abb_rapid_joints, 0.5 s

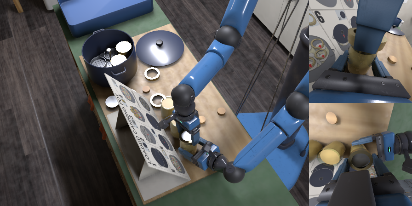R joints -26 34 66 7 -97 -162, 567 58 124, -2 13 -99, -16 98 13, 70. L joints 6 20 46 76 -75 70, 567 60 51, 25 -91 -32, -96 -26 0, 68. Torso joints 829. Base. Camera 934 607 1288, -23 -52 -82, -87 49 -6
T_ROB_R: MoveAbsJ [-26.5,33.5,65.8,7.3,-97.1,-161.8], vmax, fine, tool0;
T_ROB_R: g_MoveTo 70.3;
T_ROB_L: MoveAbsJ [6.5,19.9,46.3,75.8,-74.9,69.9], vmax, fine, tool0;
T_ROB_L: g_MoveTo 67.7;
Set_torso [828.9];
Set_base [0.0,0.0,0.0];

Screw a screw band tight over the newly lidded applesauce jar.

T_ROB_R: MoveAbsJ [-29.2,35.0,61.5,0.7,-96.5,-160.1], vmax, fine, tool0;
T_ROB_R: g_MoveTo 60.3;
T_ROB_L: MoveAbsJ [6.4,20.0,46.1,75.8,-74.8,69.9], vmax, fine, tool0;
T_ROB_L: g_MoveTo 57.8;
Set_base [0.2,0.0,0.0];
